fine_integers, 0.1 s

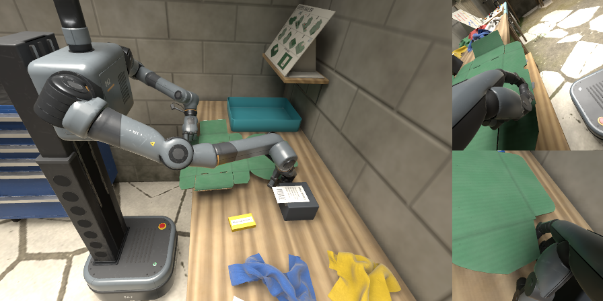R 714 -95 12, -21 0 -98, 79 59 -17, 33, tips 17 13 110, 27 80 112, 6 44 75, -13 40 67. L 323 215 2, -8 -2 -100, -17 99 -1, 0, tips 36 -77 94, 29 -109 121, 6 -40 65, -13 -38 59. Base. Camera 434 -744 662, 8 80 -59, 100 -6 5
71435,-9546,1169,-13357,-26344,1393,3276,1723,1250,11017,2692,7974,11178,560,4379,7472,-1310,4018,6667,32333,21543,160,2580,-30524,257,0,3562,-7732,9448,2944,-10910,12066,560,-4022,6469,-1302,-3757,5917,0,0,0

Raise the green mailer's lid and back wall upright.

71354,-9712,1152,-13470,-26282,1383,3302,1767,1243,11057,2757,7979,11183,560,4367,7474,-1302,4015,6594,32415,21651,41,2647,-30525,121,0,3582,-7709,9506,2949,-10783,12114,560,-4019,6476,-1281,-3762,5906,-2,0,0
